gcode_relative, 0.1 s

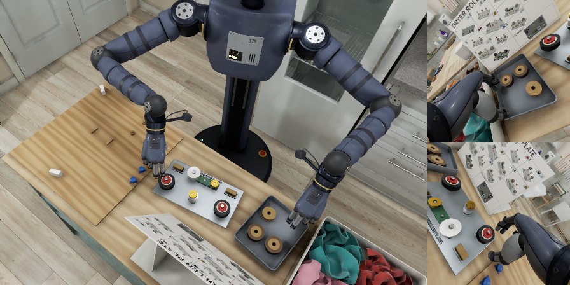R 531 -189 107, 0 0 -100, 98 21 0, 52, tips 15 13 125, 24 80 125, 6 80 126, -10 40 66, -21 40 59. L 593 288 110, 0 0 -100, -92 39 0, 52, tips 15 -13 125, 24 -80 125, 6 -80 125, -10 -40 66, -21 -39 59. Base. Camera 1061 75 1075, -57 -9 -82, -23 97 5

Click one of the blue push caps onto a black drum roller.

T1 G91 G1 X6.5 Y-19.9 Z-3.8 A0.0 B0.0 C1.8 S52.4
T2 G91 G1 X1.3 Y5.4 Z2.5 A-0.1 B0.0 C1.2 S52.1
